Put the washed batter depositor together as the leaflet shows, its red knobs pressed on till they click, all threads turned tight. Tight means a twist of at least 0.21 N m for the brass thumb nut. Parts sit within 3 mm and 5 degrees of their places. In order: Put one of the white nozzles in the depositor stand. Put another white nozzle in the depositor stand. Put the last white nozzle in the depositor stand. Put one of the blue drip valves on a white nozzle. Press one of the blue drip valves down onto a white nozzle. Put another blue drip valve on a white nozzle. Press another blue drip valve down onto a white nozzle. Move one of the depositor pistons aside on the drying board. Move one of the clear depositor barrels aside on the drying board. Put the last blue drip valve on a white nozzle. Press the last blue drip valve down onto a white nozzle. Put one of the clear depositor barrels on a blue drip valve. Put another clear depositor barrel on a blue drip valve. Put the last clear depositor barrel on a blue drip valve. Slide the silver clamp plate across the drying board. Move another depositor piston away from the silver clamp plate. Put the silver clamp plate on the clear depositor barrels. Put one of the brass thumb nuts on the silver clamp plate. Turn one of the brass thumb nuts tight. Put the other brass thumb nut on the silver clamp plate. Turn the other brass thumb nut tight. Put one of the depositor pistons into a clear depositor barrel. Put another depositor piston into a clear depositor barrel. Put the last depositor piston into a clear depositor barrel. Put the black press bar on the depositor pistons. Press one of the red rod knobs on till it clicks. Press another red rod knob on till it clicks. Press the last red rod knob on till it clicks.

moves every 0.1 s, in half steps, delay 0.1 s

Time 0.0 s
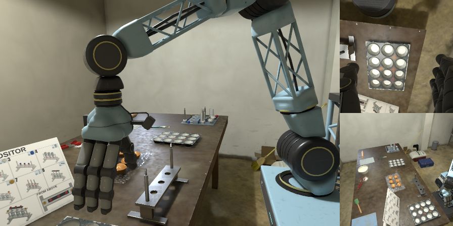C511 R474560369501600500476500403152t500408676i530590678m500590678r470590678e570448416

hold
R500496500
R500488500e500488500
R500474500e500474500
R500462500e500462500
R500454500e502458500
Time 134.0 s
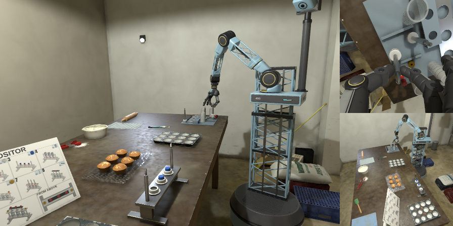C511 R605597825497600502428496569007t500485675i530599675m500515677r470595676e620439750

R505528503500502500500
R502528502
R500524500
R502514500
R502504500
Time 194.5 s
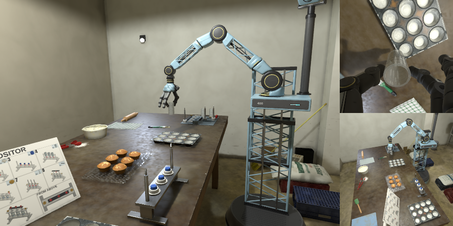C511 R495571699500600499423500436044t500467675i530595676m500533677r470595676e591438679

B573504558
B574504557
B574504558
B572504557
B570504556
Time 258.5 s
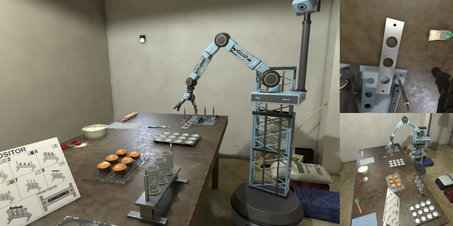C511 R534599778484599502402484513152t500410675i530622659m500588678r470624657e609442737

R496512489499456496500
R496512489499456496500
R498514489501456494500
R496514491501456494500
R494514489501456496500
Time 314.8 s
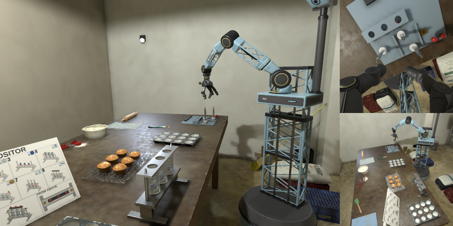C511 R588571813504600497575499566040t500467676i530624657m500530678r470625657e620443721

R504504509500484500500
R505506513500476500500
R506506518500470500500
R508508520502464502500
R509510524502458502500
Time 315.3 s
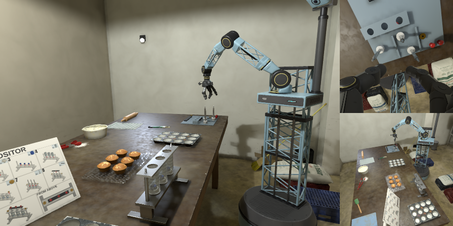C511 R589572816504600497564499577040t500467676i530624657m500530678r470625657e621444724

R511510527502456500500
R511512527500454500500
R511514525500454502500
R511514527502454502500
R511514527502454502500
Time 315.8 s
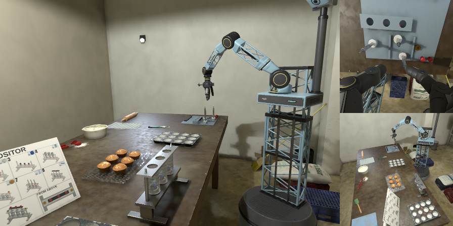C511 R591576822503600499527500596040t500467676i530624657m500530678r470625657e625444732

R509516526500456500500
R511518527500456500500
R513518527500454502500
R513518525500454502500
R511520527502454502500
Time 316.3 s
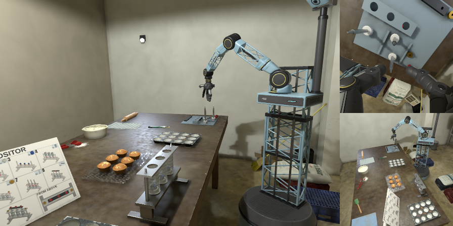C511 R594580830502600500484500599040t500467676i530624657m500530678r470625657e630446741

R509522526502454502500
R511522527500456500500
R513522527500456500500
R511524527500454502500
R511524527500454502500
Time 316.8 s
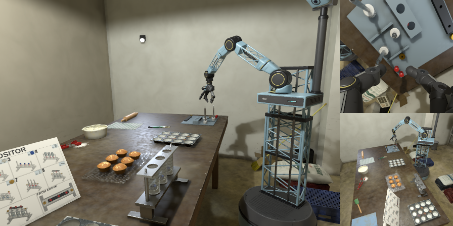C511 R597586837501600501445500583040t500467676i530624657m500530678r470625657e635449751

R511526527500454500500
R511526527500454500500
R511528525500456502500
R511532525500458502500
R509540524500462500500
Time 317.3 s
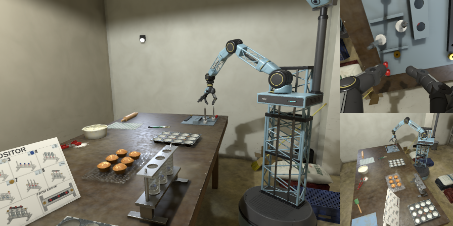C511 R599593844500600500415500552040t500467676i530624657m500530678r470625657e640454761

R505558515500472500500
R502576509500486500500
R502582502
R502576500
R500558500
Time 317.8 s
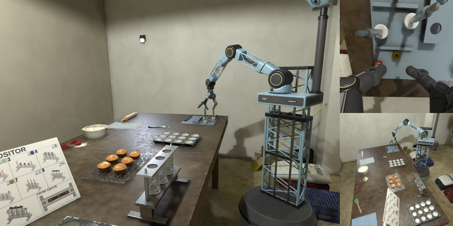C511 R601610848500600499406500533040t500467676i530624657m500530678r470625657e640465769

R500540500
R500520498
R500508498500498500500
hold
hold
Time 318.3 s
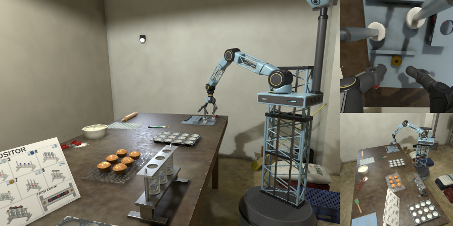C511 R601620848500600499406500533040t500467676i530624657m500530678r470625657e639471772

R500514498
R500528498
R500540498
R500542500
R500538498
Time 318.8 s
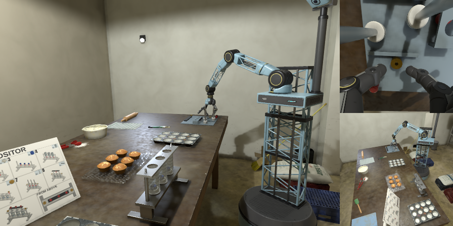C511 R601625848500600499405500533040t500467676i530624657m500530678r470625657e638475773

R500526500502500502500
R500512498
R500504498
hold
hold
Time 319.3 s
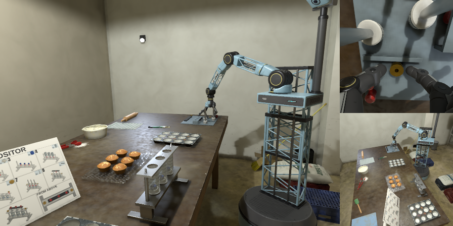C511 R601631847499600500405499533040t500467676i530624657m500530678r470625657e638479775

Rt500501500m500499500
Rt500505500m500495500
Rt500508500m500492500
Rm500495500
Rt500505499i500498502m500493498r500498502
Rt500512496i500495505m500482493r500494505
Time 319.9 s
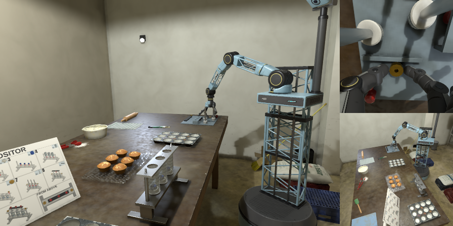C511 R601631847499600500405499533028t500473676i530624657m500525678r470625657e638479775

Rt500518493i500493506m500471488r500493506
Rt500519493i500492506m500471488r500492506
R500494500t500520493i500492506r500492506
R500478500i500492506r500492506
R500456500i500492505r500492505
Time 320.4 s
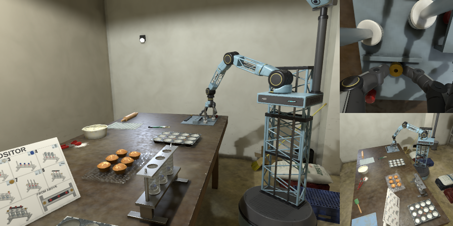C511 R601631847499600500405499533023t500475675i530615665m500521677r470615664e638479775

R500434498i500492505m500471488r500492505
R501416494500496500500i500492505r500492505
R501406486500490500500i500492505r500492505
R499402475498482500500i500492504r500492504
R496408460498474500500
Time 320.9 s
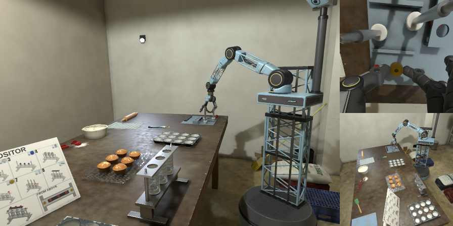C511 R601613846499600500404499529023t500476675i530603673m500522677r470603672e641465770

R496414452500466498500t500518493i500497501r500495502
R497418448500462498500i500496501r500496502
R497420448498462500500
R497424448498462500500
R497426448498462500500
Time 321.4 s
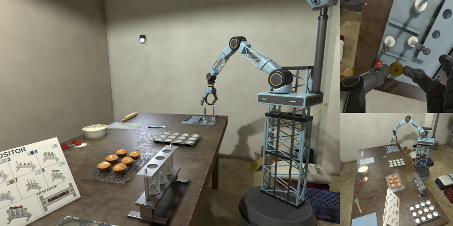C511 R600590834499600500400499499023t500476675i530594676m500522677r470595676e648446759

R495430446500462500500
R497434448500462500500
R497438448498464498500
R497442448498464498500
R495450454498466500500
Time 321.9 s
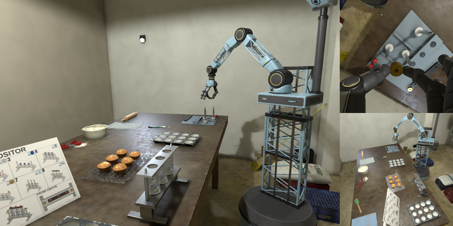C511 R599572820499600500406499465023t500476675i530594676m500522677r470594677e656431748

R498458461498472500500
R500470473500480500500
R498480479500486500500
R498488489498492500500
hold
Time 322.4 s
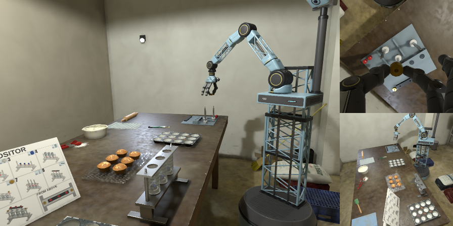C511 R598562811499600500417499444023t500476675i530594676m500522677r470594677e661424741

R500500500
hold
B500500501
B503500504
B510500509
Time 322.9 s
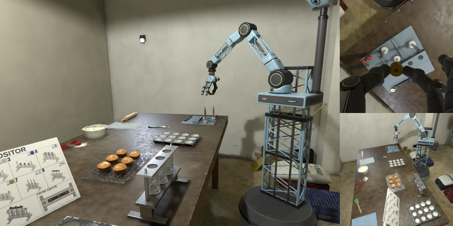C511 R598561810499600499418499442023t500476675i530594676m500522677r470594677e661424741

B517500514
B525500517
B532500522
B538500527
B544500534
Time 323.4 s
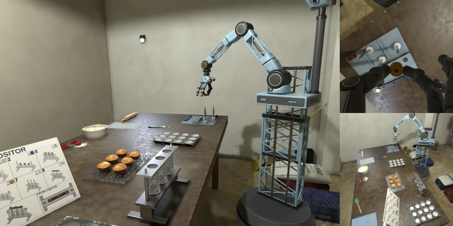C511 R580561793499600499423498436023t500476675i530594676m500522677r470594677e649424729

R498498498 B550501541
B556501547
R497500495 B560501552
B564502558
B567503563
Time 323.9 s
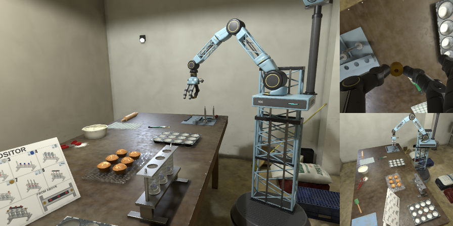C511 R545561748499600499435499424023t500476675i530594676m500522677r470594677e624424697

R501498496 B570503565
B572503567
B573504570
B573504572
B572504570
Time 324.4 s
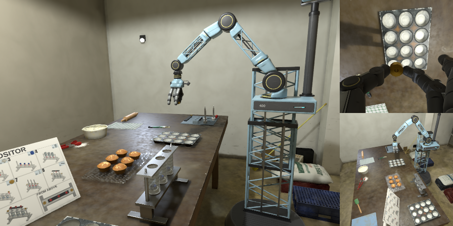C511 R510561676500600498456499410023t500476675i530594676m500522677r470594677e599424646

B571504568
R502498500 B569504567
B567504565
B564504561
B560503557
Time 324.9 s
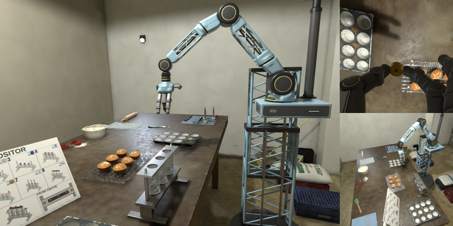C511 R494561597500600499480499402023t500476675i530594676m500522677r470594677e587424591

R502498502 B555503552
B549503547
B544502541
B538502534
R501498504 B531501529
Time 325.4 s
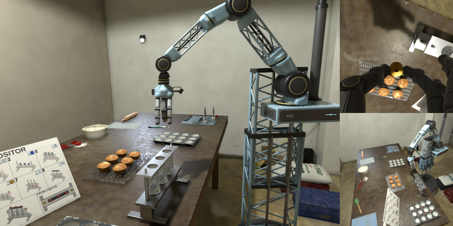C511 R495561536500600499499499400023t500476675i530594676m500522677r470594677e588424547

B523501522
B516501515
R499500506 B509501509
hold
hold
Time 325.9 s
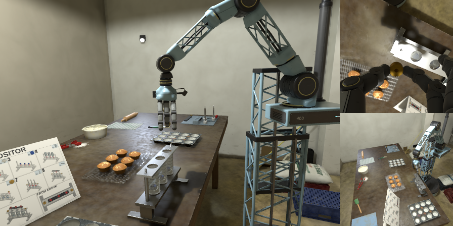C511 R498561513500600499506499400023t500476675i530594676m500522677r470594677e590424531

hold
hold
hold
hold
hold
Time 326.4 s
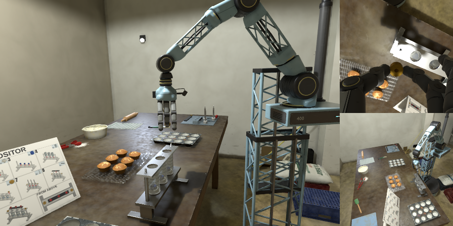C511 R498561513501600499506499400023t500476675i530594676m500522677r470594677e590424531

hold
R508512493500494500500 B500500500
R515524487500488500500
R518536483500484500500
R518540481500484500500
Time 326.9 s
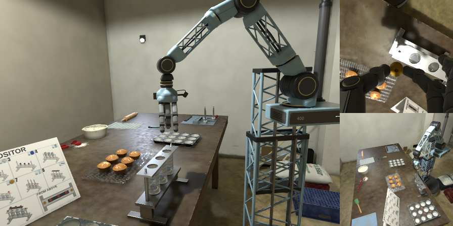C511 R500564511501600499511499401023t500476675i530594676m500522677r470594677e590424530

R513538488500488500500
R507532495
R504518499500498500500
hold
hold
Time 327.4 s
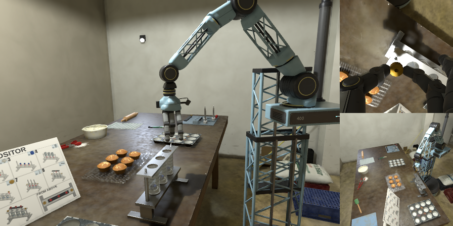C511 R503573509501600499519499402023t500476675i530594676m500522677r470594677e587427529

R500498500
hold
hold
R500516500
R498530500498500498500
R496538501
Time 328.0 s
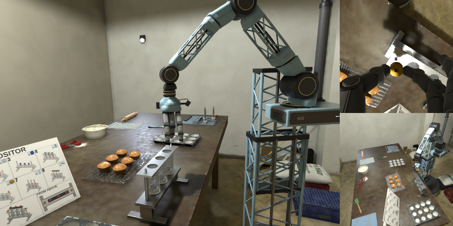C511 R503575509501600499519499402023t500476675i530594676m500522677r470594677e586427529

R496534501498500498500
R500526500
R502520500
R500514500
R502514500
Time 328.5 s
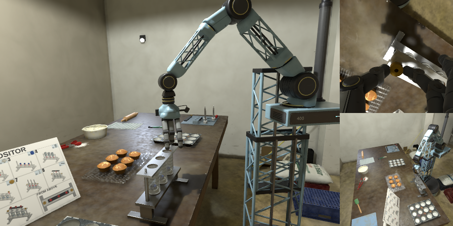C511 R502583509503600498519497402023t500476675i530594676m500522677r470594677e581432529

R502514500
R500514500
R500508500
hold
hold
R502502498503518503500
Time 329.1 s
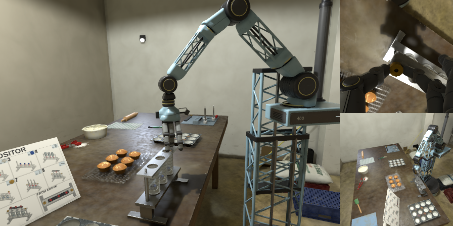C511 R502585509502600498519497402023t500476675i530594676m500522677r470594677e580433529

R504500499505542503500
R505500497503570503500
R504500499502592500500
R504500499500604500500
R504500499500606500500
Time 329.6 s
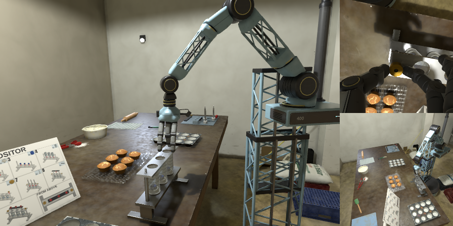C511 R502585509500600500473500404023t500475675i530594676m500522677r470594677e582432521

R505500497500606500500
R503502497500606498500
R503500497500604498500
R503500497500604500500
R503500495500604500500
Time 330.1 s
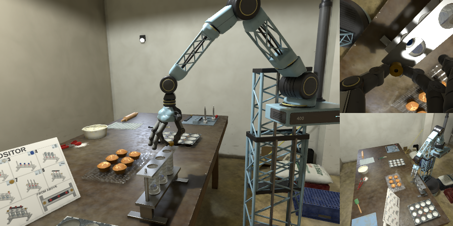C511 R502585509501600500405500468023t500475675i530594676m500522677r470594677e584434508

R503500495500604500500
R501502494500602500500
R501500494498600500500
R501500494498600500500
R499502494500600500500
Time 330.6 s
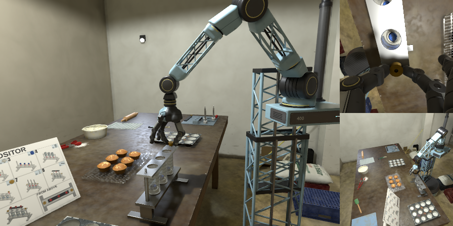C511 R503585510500600500418500558023t500475675i530594676m500522677r470594677e587437496

R499500494500600500500
R499500494498600500500
R499502494498598500500
R497500495500596500500
R499500496500596500500
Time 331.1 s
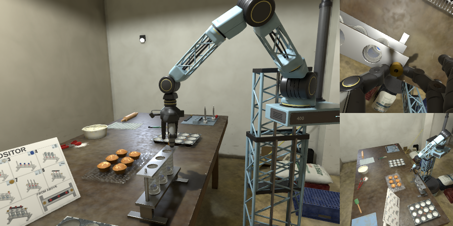C511 R503585509500600500496500600023t500475675i530594676m500522677r470594677e589442483

R497502495498596500500
R497502495498596500500
R498500498500594500500
R498500498500592500500
R498502498500592500500
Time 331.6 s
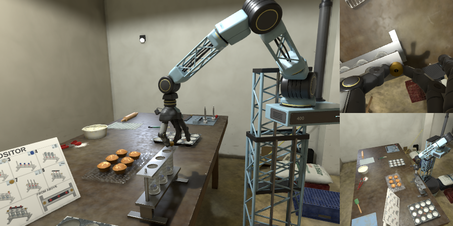C511 R503585509500600500580500560023t500475675i530594676m500522677r470594677e591452469

R498500498500592500500
R500502500500586500500
R500502500500574502500
R500500500500550502500
R502500500500522500500
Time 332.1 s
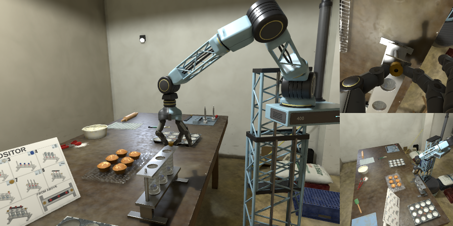C511 R503585509500600500600500493023t500475675i530594676m500522677r470594677e592458462

hold
R502502500500500500500
hold
Rt500510497m500485495
R502502502t500501500m500499500
R501502504t500499500m500501500
hold
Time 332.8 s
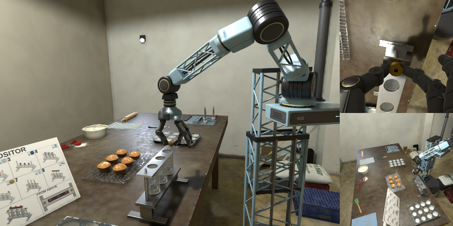C511 R503585509500600500599500483026t500474676i530594676m500523677r470594677e592459461

R500502502500494500500t500500499
R500500500500486500500t500499500i500502499m500501500r500502499
R500498500500466500500t500497500i500504498m500503500r500504498
R500498500500436500500t500497500m500504500e498480518
R500498500500416500500i500506498m500502500r500506497
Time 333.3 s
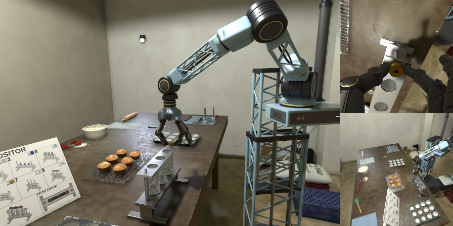C511 R502585509500600500600499502031t500472675i530596675m500526678r470596675e592458463

R500500500500410500500i500516492m500501500r500515492
R500500500500408500500i500519489m500501500r500516490
R500498500500408502500i500516489r500516489
R502498500500408502500i500512491r500514490
R502498500500408500500i500508493
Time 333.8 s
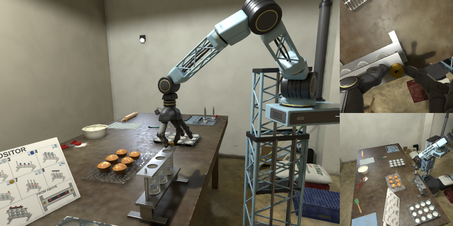C511 R503585509500600500558500582035t500470675i530619662m500528678r470618662e590448474

R500500500500406500500r500506495
R500500500500404500500i500502498
R502498500500404500500i500503497
R500498500500406500500i500503497
R500500500500404500500i500505496
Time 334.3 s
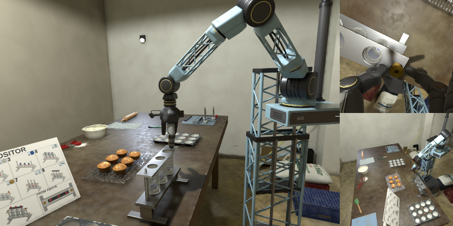C511 R503585509500600500482500598035t500470675i530620661m500528678r470624657e588442484

R500500500500402500500i500503497
R502498500500400500500
R502498500500400500500i500505496
R500498500500400500500i500505496
R500500500500400500500
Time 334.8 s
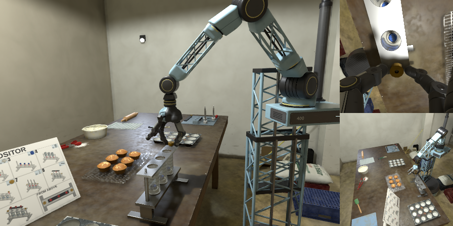C511 R503585509500600500410500544035t500470675i530621661m500528678r470624657e586437497

R500500500500400500500i500503497
R502500500500402500500
R500500500500402500500
R500500500500400500500
R500498500500398500500
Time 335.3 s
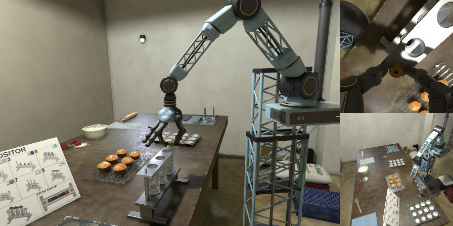C511 R503585509500600500416500446035t500470675i530625657m500528678r470624657e584433512

R502498500500396500500
R500500500500396500500
R500500502500396500500
R500500502500396500500
R502500500500396500500
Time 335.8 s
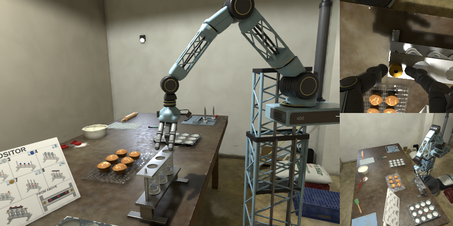C511 R502585509500600500488500401035t500470675i530625657m500528678r470624657e582432522

R502500500500396500500
R500500500500396500500
R500500500500396500500
R500500500500398500500
R500500500502406500500
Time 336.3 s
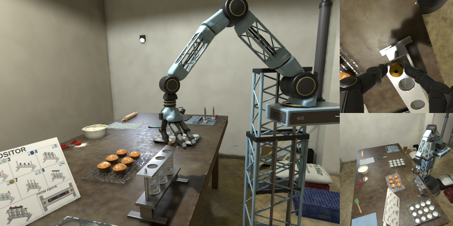C511 R503585509500600500581500442035t500470675i530625657m500528678r470624657e579433538

R500500500500422500500
R500500498500444500500
R500500500500474500500
R502500500500494500500
hold
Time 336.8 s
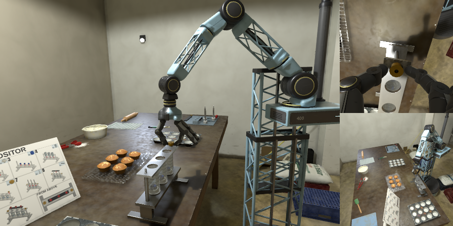C511 R503585509500600500598500481035t500470675i530625657m500528678r470624657e578434543

hold
R500500500
hold
Rt500503500m500496500
Rt500504500
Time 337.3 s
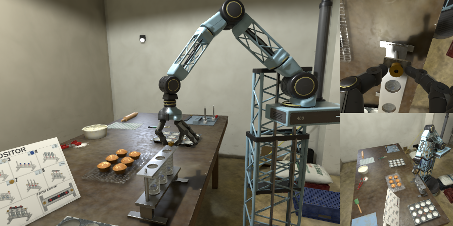C511 R503585509500600500598500480035t500470675i530625657m500528678r470624657e578434543

Rm500496500
Rt500504500m500496500
Rt500499500m500500501
R500500500500502500500t500505498i500498502m500491497r500498502
R500500500500510500500t500513496i500493506m500479492r500493506
R500500500500520500500t500520493i500493506m500469486r500493506
